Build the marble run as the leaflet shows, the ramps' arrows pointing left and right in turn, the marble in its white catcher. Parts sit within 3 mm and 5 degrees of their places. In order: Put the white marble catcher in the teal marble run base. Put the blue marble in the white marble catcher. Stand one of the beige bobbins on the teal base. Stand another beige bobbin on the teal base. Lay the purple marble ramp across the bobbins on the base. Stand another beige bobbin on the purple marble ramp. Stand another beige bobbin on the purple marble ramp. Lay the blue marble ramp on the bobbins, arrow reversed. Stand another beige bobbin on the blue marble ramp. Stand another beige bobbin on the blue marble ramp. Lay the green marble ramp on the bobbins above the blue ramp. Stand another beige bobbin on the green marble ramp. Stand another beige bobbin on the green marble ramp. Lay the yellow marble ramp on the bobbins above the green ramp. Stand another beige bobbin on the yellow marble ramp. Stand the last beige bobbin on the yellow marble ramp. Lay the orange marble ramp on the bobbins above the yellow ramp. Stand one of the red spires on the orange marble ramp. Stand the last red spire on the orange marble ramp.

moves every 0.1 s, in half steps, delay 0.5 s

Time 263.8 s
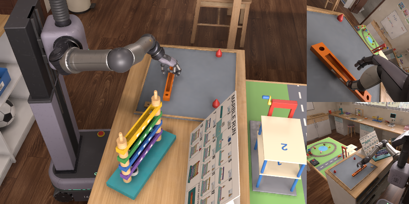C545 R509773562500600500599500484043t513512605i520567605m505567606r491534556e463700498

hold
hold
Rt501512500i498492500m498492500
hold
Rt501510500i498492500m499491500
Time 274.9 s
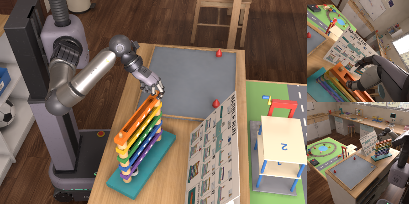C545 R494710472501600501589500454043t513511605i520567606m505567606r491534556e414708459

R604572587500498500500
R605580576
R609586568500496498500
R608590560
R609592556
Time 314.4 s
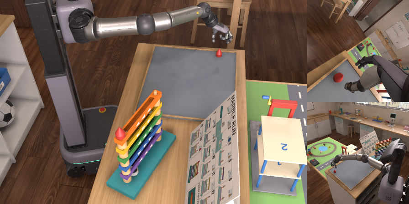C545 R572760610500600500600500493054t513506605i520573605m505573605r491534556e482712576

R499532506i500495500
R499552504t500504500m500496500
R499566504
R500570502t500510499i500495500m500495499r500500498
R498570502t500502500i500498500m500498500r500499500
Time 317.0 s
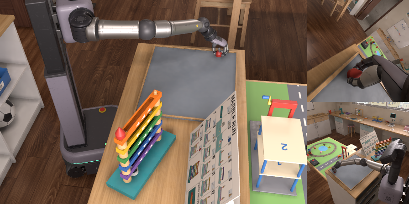C545 R572781611500600500600500493023t514519605i518555606m503554605r491534556e482722580

R498464500
R496438497
R491422491e499462469
R479412468500504500500e492454438
R465412440500506500500
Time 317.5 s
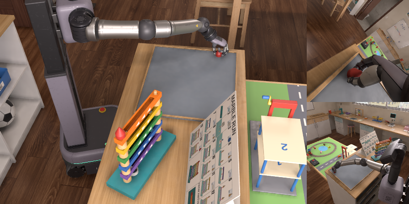C545 R572780611500600500600500493023t514520606i518556606m503554606r491534556e482721580

R448418409500508500500
R435428388500510500500
R428434379500512500500
R426438377500512502500
R427440375500512502500e427484387
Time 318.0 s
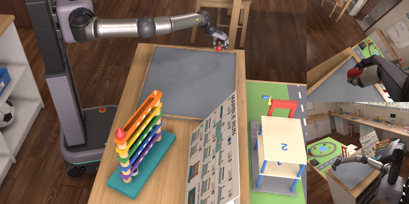C545 R570767608500600500600500492023t514520606i518556606m503555606r491534556e481712570

R427440375500512502500e422498394
R427440373500512502500
R427438375500510502500
R427440375500510502500
R427440375500512500500
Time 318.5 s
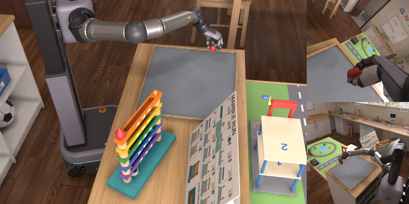C545 R557752584501600500599499484023t514520606i518556606m503555606r491534556e469703543

R427440375500512500500
R427440375500512500500
R429440375500512502500
R428440377500512502500
R428440377500512502500
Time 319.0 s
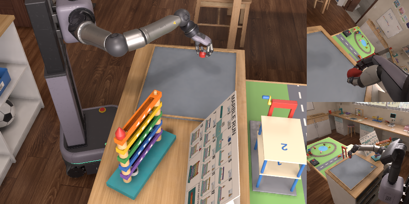C545 R542739556500600500597500476023t514520606i518556606m503555606r491534556e451705524

R429440375500512502500
R429440375498512502500
R429440375498512500500
R428440377498512500500
R428442377500512500500
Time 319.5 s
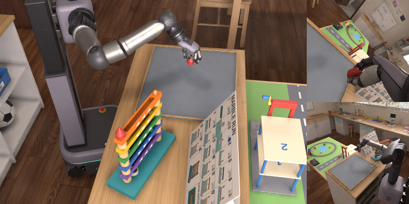C545 R526726528500600501594500467023t514520606i518556606m503555606r491534556e436712515

R432442380500510502500
R435446386500510502500
R443454400498510500500
R450462417498508500500
R463476437498506500500
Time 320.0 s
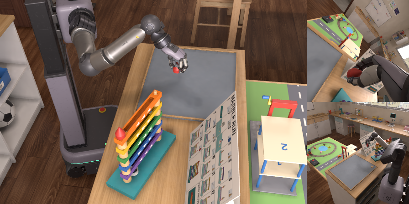C545 R511713500500600500591500459023t514520606i518556606m503555606r491534556e430715513

R475490455498504502500
R486506473
R494516489
R498516498
hold
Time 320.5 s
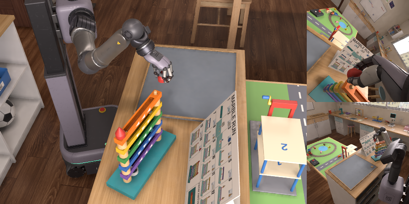C545 R498704478500600501588500453023t514520606i518556606m503555606r491534556e431711514

hold
hold
hold
hold
hold
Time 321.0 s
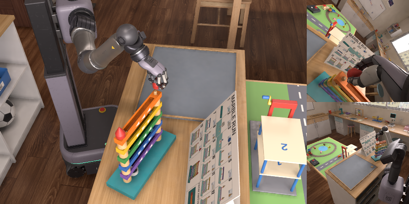C545 R495705473500600500588500452023t514520606i518556606m503555606r491534556e430712513

R501498504
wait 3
R493510505502500502500
R489520506503500507500
R489524506
R495516505
R497508504
hold
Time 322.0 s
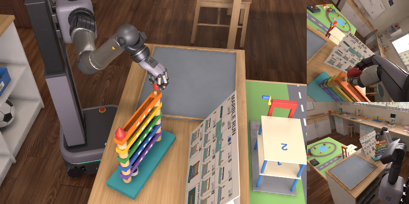C545 R496705473500600500587500452023t514520606i518556606m503555606r491534556e430712513

hold
hold
hold
R499500504
R497502504
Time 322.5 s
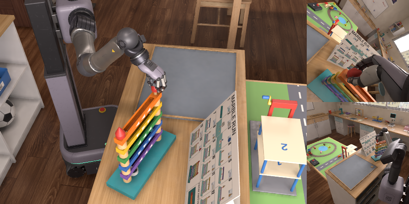C545 R494709474497600501587504452023t514520606i518556606m503555606r491534556e429715513

R498504502
R498506502
R500506502
R500508502
R502508502
R500510502
R500510502
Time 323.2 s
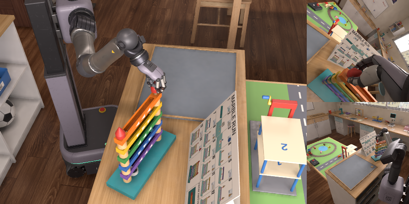C545 R494710473497600502587504452023t514520606i518556606m503555606r491534556e428716512

R500510502
R500508502
R500508502
hold
hold
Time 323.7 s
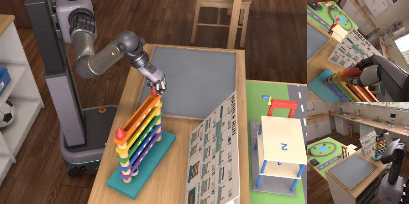C545 R494713473497600501587504452023t514520606i518556606m503555606r491534556e428717512

R500500502502500502500
hold
hold
hold
Rt498504499i500499500m500500499
